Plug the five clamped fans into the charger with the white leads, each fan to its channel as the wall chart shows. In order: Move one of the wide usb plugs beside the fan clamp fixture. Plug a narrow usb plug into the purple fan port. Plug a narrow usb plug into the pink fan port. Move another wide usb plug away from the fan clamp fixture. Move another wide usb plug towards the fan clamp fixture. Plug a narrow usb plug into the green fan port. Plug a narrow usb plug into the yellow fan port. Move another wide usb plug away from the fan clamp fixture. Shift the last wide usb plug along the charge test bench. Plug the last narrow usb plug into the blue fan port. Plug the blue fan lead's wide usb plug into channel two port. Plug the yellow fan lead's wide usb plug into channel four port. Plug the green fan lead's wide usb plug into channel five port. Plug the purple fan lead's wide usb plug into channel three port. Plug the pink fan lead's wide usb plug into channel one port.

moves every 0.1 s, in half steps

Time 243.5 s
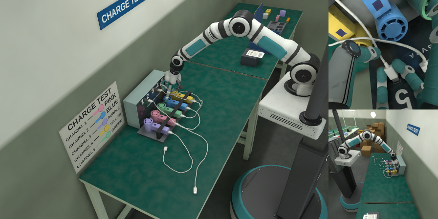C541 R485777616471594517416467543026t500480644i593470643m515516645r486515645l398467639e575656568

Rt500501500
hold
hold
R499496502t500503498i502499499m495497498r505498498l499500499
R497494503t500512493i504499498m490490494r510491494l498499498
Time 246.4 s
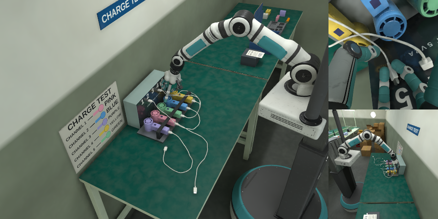C541 R484777616469594517418465545028t500478647i612464629m513518646r489519646l390465632e575655569

R501498503503504509500m502504500r497508500
R500498500505504510500t500496500m503506501r495509501
R500498500506504508500r494509502
Rr494508502
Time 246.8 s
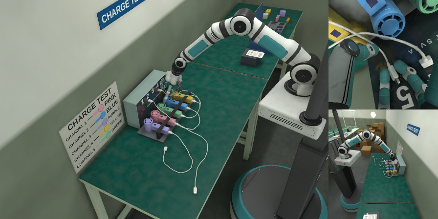C541 R484777616464591522422458546036t500474647i612464629m516522647r487522645l390465632e576654568

R501496503501500503500m501501500r494508502
Rm500501500r495507503
Rr495506503
Rm500501500
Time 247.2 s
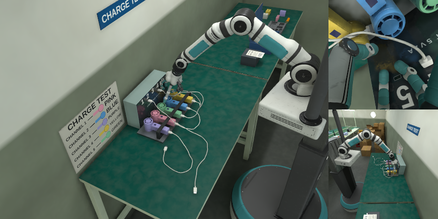C541 R484777616463590522422457546039t500474647i612464629m516523647r484523646l390465632e576653568

Rm499500500
Rr497505502
hold
R502492501
R507476498m500499500r498505502
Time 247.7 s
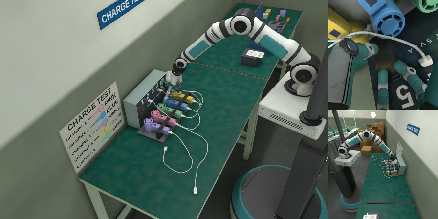C541 R484777616463590522422457546039t500474647i612464629m515522647r483523647l390465632e577653568

R518464497499496496500t500503500m499498500r501500501l497499497
R538470499500488487500t500502500r503497499
R556486503498480479500t500510496i499500501m495493497r507490495l499499499
R565500506496472472500t500501500i501500500m500499500r502497499l498499498
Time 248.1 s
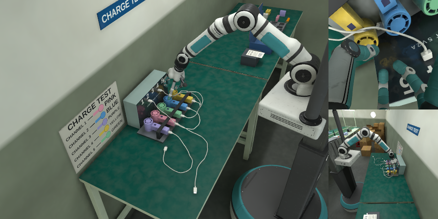C541 R491772616469593519416464539032t500477646i612464629m514520646r485521646l390464632e580648567

R568506509495468469500r500499500l497499497
R570508512495468469500t500506498i497501503m497495498r503495498l499500499
R570510510493468470500t500499501i499500500m500500501r500499501l498499498
R570510510488468471500t500498501r500500501l497499497
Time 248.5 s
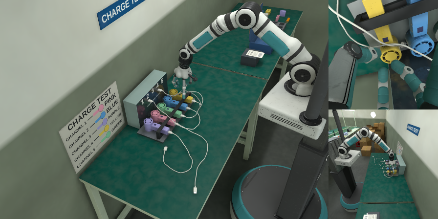C541 R506774618486599510403485518024t500482645i611464631m512516645r488517645l390464632e583647571

R566508510487470475500i502499498
R552506508489478482500l498499498
R532504504491486489500
R516500503
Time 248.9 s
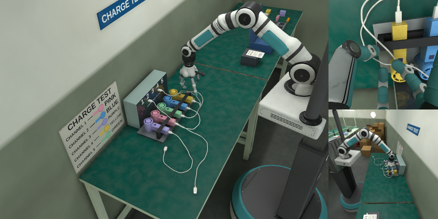C541 R517776619499600500400499502030t500477647i613463629m514518647r486519647l388463630e584649574

hold
hold
R501498498500510500500
R498500499500522500500t500499500m501501500r499501500
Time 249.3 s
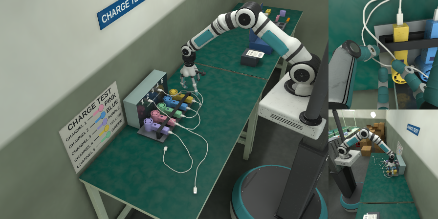C541 R517776619500600500400500504030t500477647i613463629m514518647r486519647l387463629e584649575

R494502498500540500500
R492502498500556500500t500499500
R490502497500568500500
R490504499500576500500
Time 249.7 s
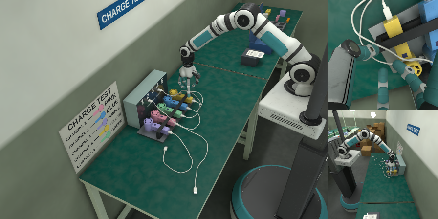C541 R515776619500600500409500541032t500476647i613463629m514519647r486519647l387463629e582651574

R490504499500578500500
R488504498499578502500
R490504497499572502500
R492508498500562500500
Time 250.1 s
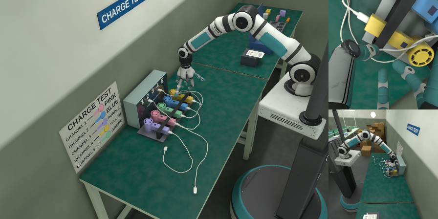C541 R512778619500600500445500584032t500476647i613463629m514519647r485520647l387463629e581653575

R494516498500542500500
R498526499500522500500
R502528501
R502522501
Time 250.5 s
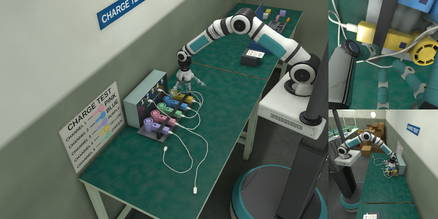C541 R511783618501600500463501593032t500476647i613463629m514519647r485520647l387463629e578657575

R502516501
R504514499
R504508501
hold
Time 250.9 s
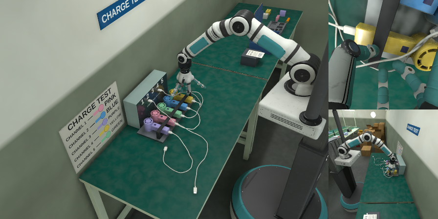C541 R511786618501600500463500593032t500476647i613463629m514519647r485520647l387463629e578658576

R502500501
Rt500499500
Rt500502500m498498500r501498500
R504502499501494503500t500505500m497496500r503496500
R506502500501488503500m497496500
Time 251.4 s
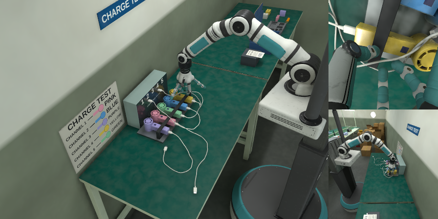C541 R511786618500600500461500592027t500479646i613463629m513517647r487517647l387463629e578658576

R506502502500490500500t500504501m497495500r504496500
Rt500504501m496495500r504496500
Rt500504501m496495500r503496500
Rt500505500m496495500r503495500
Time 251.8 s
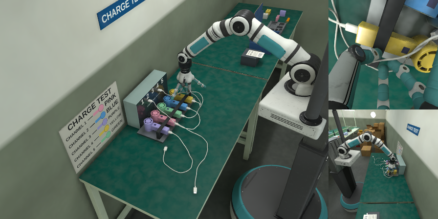C541 R512786618500600499458501591015t500484647i613463629m509512647r491513647l387463629e578658576

Rt500506499m496495499r503495499
Rt500505499m496495499r504495499
Rt500505500m496495499r504495499
Rm496494502
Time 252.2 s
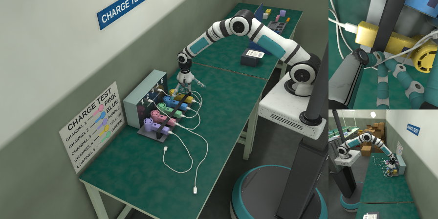C541 R512786618500600499458501591004t500490646i613463629m506508648r493508647l387463629e578658576

Rt500504500m495494501r504495501
Rt500505500m494493499r505495502
Rt500506499m494493496r506494500
Rt500501499m494493496r506493497
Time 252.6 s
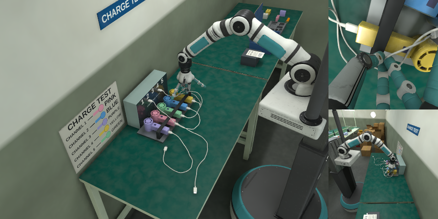C541 R512786618500600499458501591001t500491648i613463629m506506651r495507651l387463629e578658576

Rt500505497m494494496r505493496
Rt500511494i496501504m491491494r508491494l502501502
Rt500516491i494502505m488487491r511488492l505502505
Rt500517490i494502505m487486490r512487491l507503506
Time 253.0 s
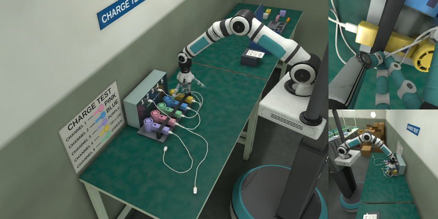C541 R511786618500600500458501591000t500491648i609464633m506504650r495504650l390464632e578658576

R502502501t500517490i494502505l507502506
R502494501i494502505l506502505
R501484498502502501500i494502505l506502505
R497474497t500514492i494502504m489489492r510490493
